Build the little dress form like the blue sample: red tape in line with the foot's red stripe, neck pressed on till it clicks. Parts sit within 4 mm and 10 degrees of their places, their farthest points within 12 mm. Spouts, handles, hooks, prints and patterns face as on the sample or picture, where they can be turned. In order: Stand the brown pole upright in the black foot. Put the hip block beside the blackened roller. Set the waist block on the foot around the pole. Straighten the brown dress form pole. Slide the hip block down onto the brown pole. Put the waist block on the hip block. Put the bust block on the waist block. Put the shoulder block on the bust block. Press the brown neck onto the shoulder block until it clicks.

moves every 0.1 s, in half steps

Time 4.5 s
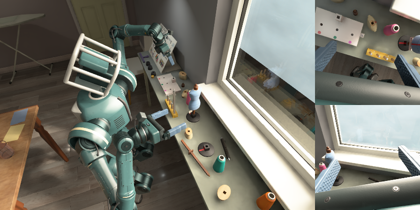C545 R510634365586507551551477417110e451697304 L508656504531594513539500408110e426621537

B558501500
B550501500
B540501500
B526501500
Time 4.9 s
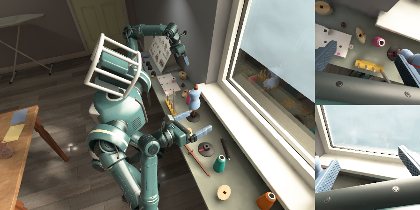C545 R530634361586507551551477417110e472697300 L528656500531594513539500408110e448621533

B512501500
hold
hold
hold
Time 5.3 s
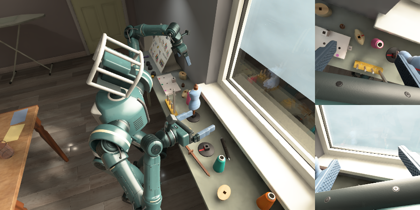C545 R531634361586507551551477417110e475697299 L529655500531594513539500408110e450621532

hold
hold
R500510500504500509460
R500520500509498518460
R498530501512498526460
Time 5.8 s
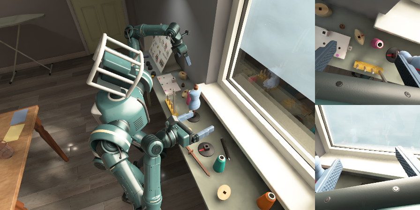C545 R531636361585511552553483417095e475697299 L529656500531594513539500408110e450621532

R498538501513498532460
R499542503515500535460
R500542504515500535460
R500542504515502535468
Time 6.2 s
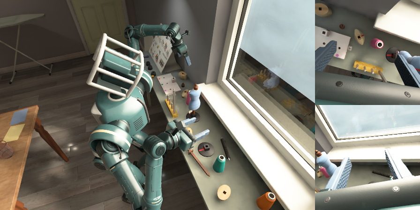C545 R531645362580525554555505416059e475697299 L530655500531594513539500408110e451621532

R500542504515502535500
R500542507514502536500
R500542507514504536500
R500542507514506536500
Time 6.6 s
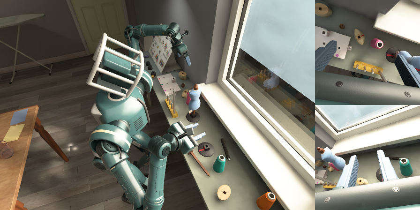C545 R531653363573539556549528417036e475698299 L530656500531594513539500408110e451621532

R500544507512506537500
R501542509511506536500
R501542509511506536500
R501544509511508536500e509508511
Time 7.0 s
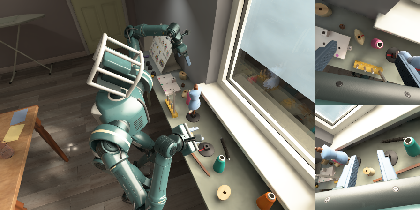C545 R531662365563552557535547419036e476698300 L530656500531594513539500408110e451621532

R502544511511508536500
R502542511509510537500
R500542512509510537500
R500542512508510535500
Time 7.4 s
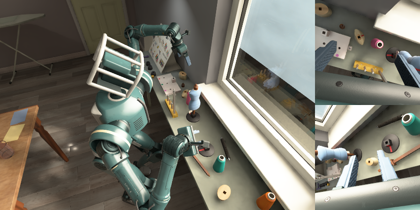C545 R531671367552563558515560421036e478699302 L530655500531594513539500408110e451621532

R501544513507510536500
R501544513507512536500
R501544513507512536500e500490496
R503542512505514537500e500488493
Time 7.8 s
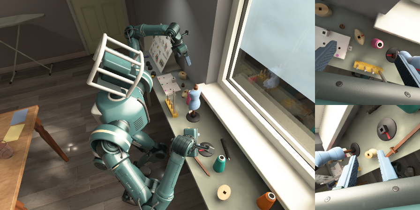C545 R531681370538572558492565424036e479700304 L530655500531594513539500408110e451621532

R502542511504514536500
R501542513504514536500
R501542513504514536500
R501542513501514535500e508490502
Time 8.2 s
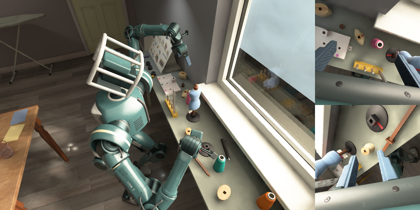C545 R532690373524579557467562429036e481700305 L530656500531594513539500408110e451621532

R500542512499514536500e508486497
R500540512499514536500e510494505
R500540512500516533500
R500542512498516534500
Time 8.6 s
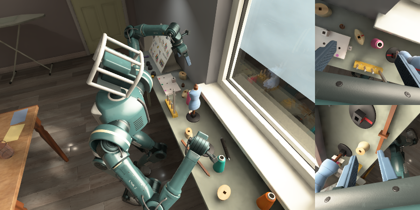C545 R532698375509583555445550433036e483698306 L530655500531594513539500408110e451621532

R499542510497516535500e509490503
R501542509497516535500e511486502
R500540507496516534500
R499542506494514535500
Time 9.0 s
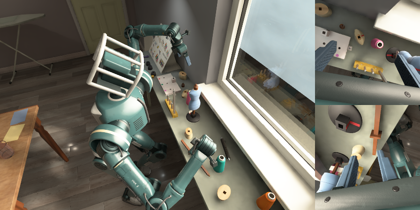C545 R532707378493584553427532440036e485698308 L530656500531594513539500408110e450621532

R497540507493514533500e512498511
R498540504493516533500e510490505
R497538502492516531500e509494506
R498532501493512526500
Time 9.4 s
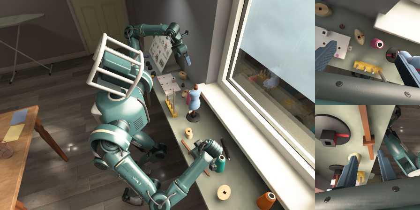C545 R532716379478583551415509448036e487697310 L530655500531594513539500408110e451621532

R497524502496508519500
R497512499498504511500
R499504498
hold
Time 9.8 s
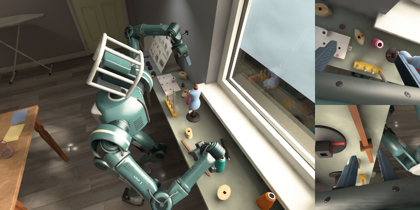C545 R531719379471582550413500450036e488697312 L530655500531594513539500408110e451621532

hold
R501516502
R501534502499500498500
R501546502
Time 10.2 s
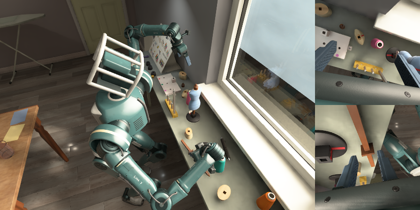C545 R532722379472582550413500450036e488699312 L530656500531594513539500408110e450621532

R500548500
R500544500
R500536500
R500520500
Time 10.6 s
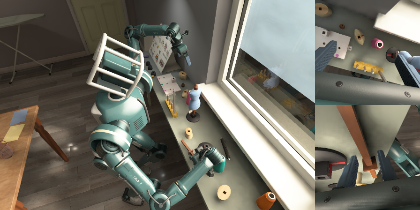C545 R532732379472582550413500451036e486702312 L530655500531594513539500408110e450621532

hold
R500500500
hold
R500500500500500500463
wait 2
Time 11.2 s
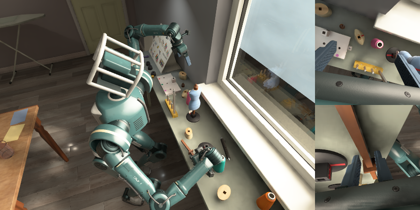C545 R532732379472582549413500451022e486702312 L530656500531594513539500408110e450621532

hold
hold
hold
hold
hold
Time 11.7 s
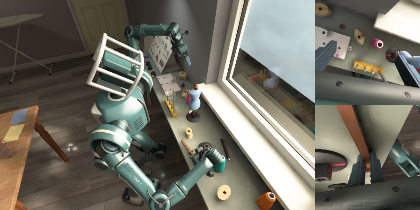C545 R532732379472582550413500451010e486702312 L530656500531594513539500408110e450621532

R500476500500498496500
R503454501501496490500
R504448500501492480500
R504456500500488471500
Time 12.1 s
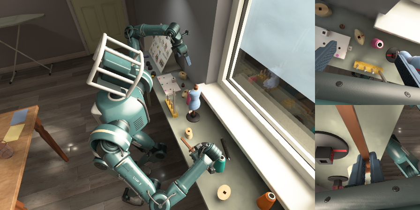C545 R532724379479585549416509447010e486700311 L530656500531594513539500408110e450621532

R506462498498486468500
R507466500497484466500
R507470500497484466500
R506468501497484466500
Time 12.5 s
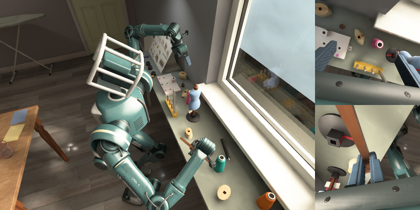C545 R533717379496589545427528438010e485696307 L530656500531594513539500408110e451621532

R506470501496484467500
R508472505494484468500
R508472509493484467500
R509472511493484467500
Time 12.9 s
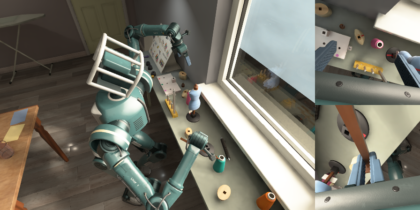C545 R535711380513590541443541428010e485694306 L530656500531594513539500408110e450621532

R510474512491484468500
R510478515491484468500
R510478520491486468500
R510480520488486467500
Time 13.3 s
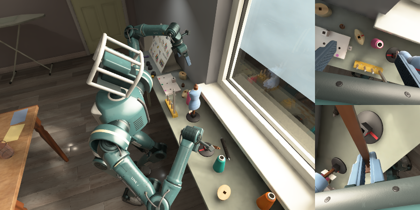C545 R537706383530588537462547420010e486692306 L530655500531594513539500408110e451621532

R510480522487484468500
R512480526487484468500
R512480526487486468500
R512482526485486469500
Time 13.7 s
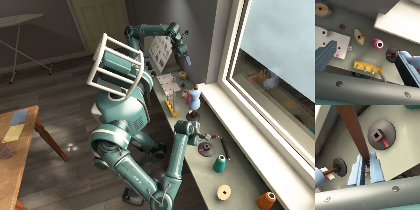C545 R540702389546582533482545412010e489690308 L530656500531594513539500408110e451621532

R512480526483486470500
R512480526483486470500
R511478524483486470500
R510478522482488469500
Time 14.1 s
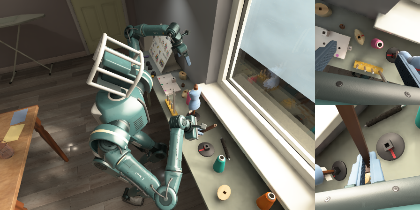C545 R542698393559576528498536407010e493687311 L530656500531594513539500408110e451621532

R510476522481488470500
R510474522481488470500
R510474522479490471500
R509476521479490471500
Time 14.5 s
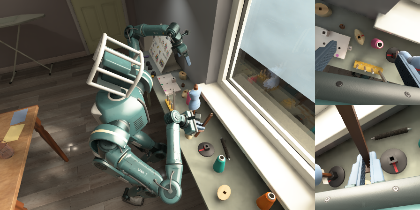C545 R544692399574563523513519403010e497683315 L530655500531594513539500408110e451621532

R506484517479490471500
R506496510480492472500
R505506504483494478500
R503510501488496484500
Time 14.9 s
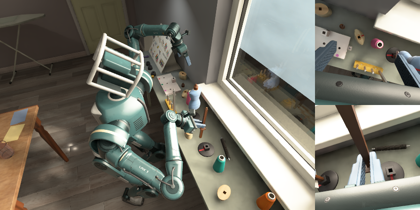C545 R545691401583552519521502402010e499681318 L530656500531594513539500408110e451621532

R500508500493498493500
hold
hold
hold
R507500488500498500500
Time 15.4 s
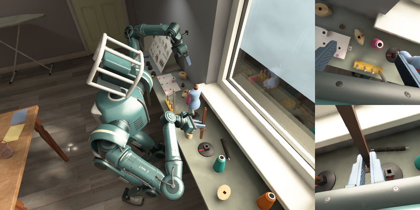C545 R545692401584551518521500402010e499682318 L530655500531594513539500408110e450621532

R515500476500496500500
R521502465
R523504462
R521506465
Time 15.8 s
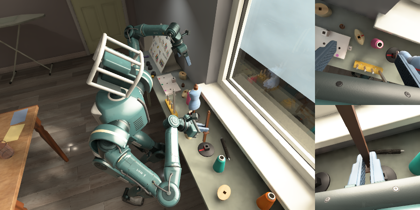C545 R549693394584551520523500403010e494682311 L530656500531594513539500408110e450621532

R518510472
R510514482
R505516490
R501514497
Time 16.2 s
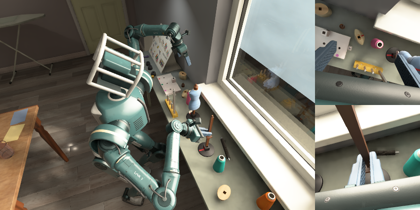C545 R552695390584551520523500403010e491683307 L530655500531594513539500408110e450621532

R500512500
R500512500501500502500
R500512500
R500514500
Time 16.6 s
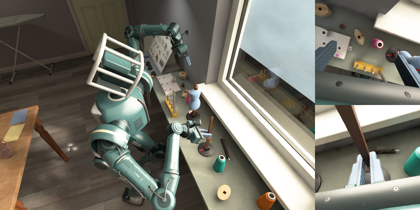C545 R552698390584551520523500403010e490685307 L530655500531594513539500408110e451621532

R500514500
hold
R500504500
hold
hold
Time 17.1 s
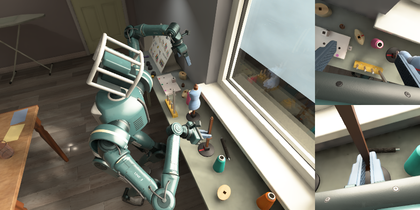C545 R552699390584551520523500403010e490686307 L530656500531594513539500408110e450621532

R500508500
R500514500
R500518500e497502495
R500518500
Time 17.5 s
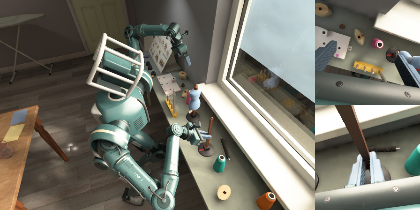C545 R552701390584550520523500403010e490686307 L529655500531594513539500408110e451621532

hold
hold
hold
R500520500
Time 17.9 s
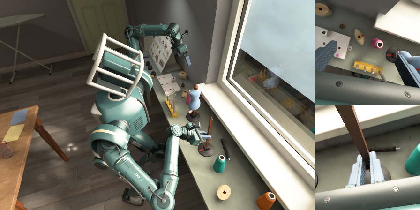C545 R552702390584550520523500403010e489686307 L529655500531594513539500408110e451621532

R500526500
R502530499
R503534501
R503532501
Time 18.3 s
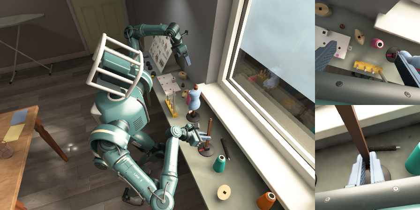C545 R551704390585549520523500403010e489688307 L529655500531594513539500408110e451621532

hold
hold
R503514501
R503506501
R503504501
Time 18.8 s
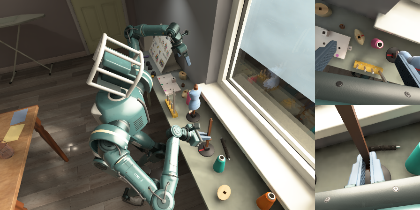C545 R552704390584550520523500403010e489688307 L529656500531594513539500408110e451621532

hold
hold
hold
R500504500499500503526
hold
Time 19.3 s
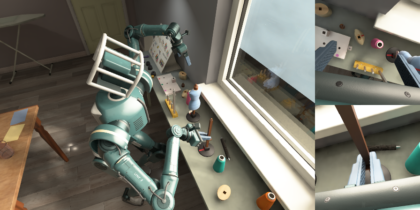C545 R552704390584551520523500403014e489688307 L529655500531594513539500408110e450621532

hold
hold
hold
hold
hold
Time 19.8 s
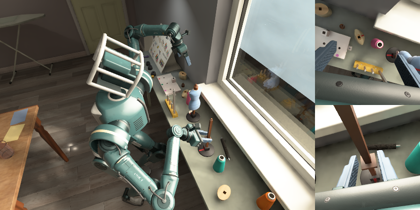C545 R552704390583551520523500403036e489688307 L530655500531594513539500408110e450621532

R500498500
hold
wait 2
R478486495 L502516522502498499497
R457470485 L502534548
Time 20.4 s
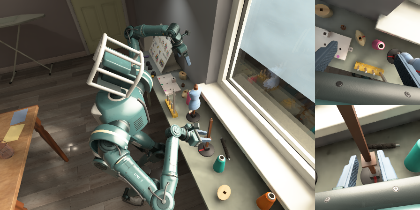C545 R549702389584551520523500403036e489687306 L530658503532594514539500408107e450622533

R454448465494500506500 L504552573501496497500
R465434446488498515500 L507562586502494496500
R486428430482498524500 L508568590502494496500
R504426421480498527500 L506570591504494495500
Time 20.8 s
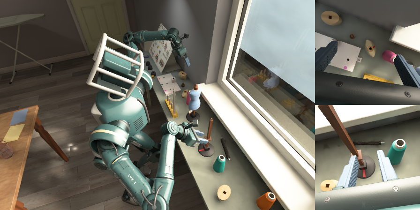C545 R543689377577562515525493403036e485676299 L531671521533593515542500409107e445633539

R513426416479498530500e478422474 L506572591504494495500
R513428416481498529500 L506574591505494497500e468512499
R511430414481496529500 L506576591503494498500
R510432413481496529500 L505576589502494496500
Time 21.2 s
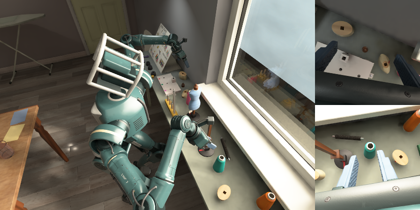C545 R545673359561579507530485406036e480662295 L533687539535592518546500411107e439638540

R510432413481496529500 L506578587504494495500
R511434410481496529500 L506578587504492495500
R511438410481496529500e500446512 L506580584504492495500
R510444413481496529500e493436512 L505578578502494496500
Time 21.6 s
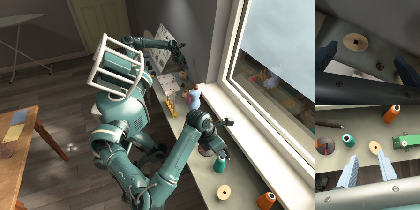C545 R547660341543590498537480409036e479652296 L534704557537590522550500413107e439641541

R507452426485496524500e491438513 L502566558502496496500
R505464445489498516500e490450511 L501552535502496496500
R504482469e494472506 L500530514
R502494489497500502500
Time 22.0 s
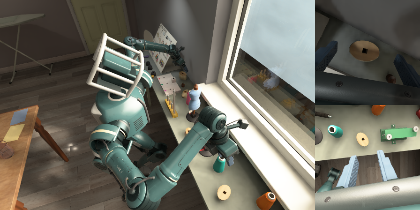C545 R548654331533594493541479411036e478641298 L534713563538589523551500414107e441643542

hold
L500500500
L501504502
L501522502
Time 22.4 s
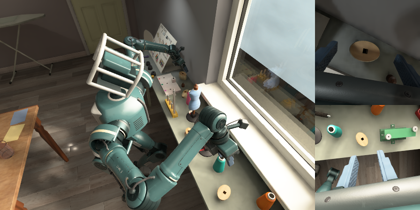C545 R548654331533594492541478412036e478641299 L534713563538589523552500414107e441643542

L502546503500498500500
L504560502
L504564502
L503558501
